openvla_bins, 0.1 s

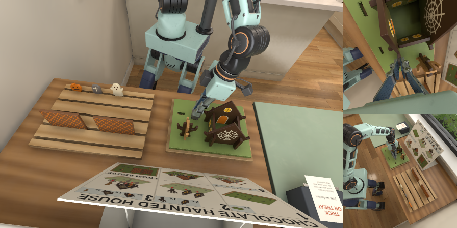R 93 -14 614, -29 53 80, -10 81 -57, 7. Camera 545, 7 -58 -81

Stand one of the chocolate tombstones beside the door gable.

128 129 130 128 128 128 0
